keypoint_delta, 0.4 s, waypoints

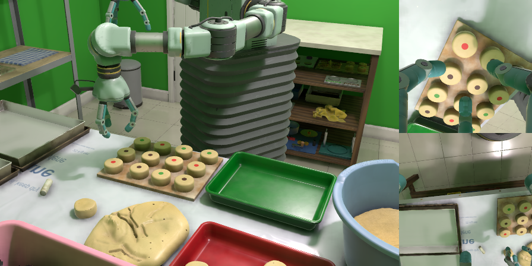R -250 315 1410, 0 100 0, 51 0 -86, 142, tips 0 -82 147, 71 41 147, -71 41 147. L -225 502 1024, 0 100 1, -60 0 80, 55, tips 0 37 147, 30 -18 146, -31 -18 146. Base. Camera 649, 1 45 89, 100 -2 0

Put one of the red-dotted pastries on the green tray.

R500500500 L485574503494499502504499497t500501500i503498501m497498501 B500500500
